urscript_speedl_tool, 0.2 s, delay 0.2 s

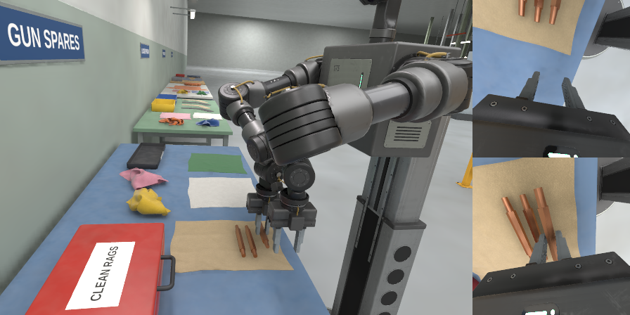R 120 503 800, 0 100 0, 99 0 13, 18. L 163 445 635, 0 100 0, 99 0 13, 45. Base. Camera 1351, 2 32 95, 100 -7 0

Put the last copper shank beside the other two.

speedl(in_tool([0.002, -0.059, -0.001, 0.00, 0.00, 0.00]), a=5) # right
rq_move(233) # right
speedl(in_tool([0.000, 0.000, 0.000, 0.00, 0.00, 0.00]), a=5) # left
rq_move(150) # left
set_base([0.000, 0.000, 0.00])
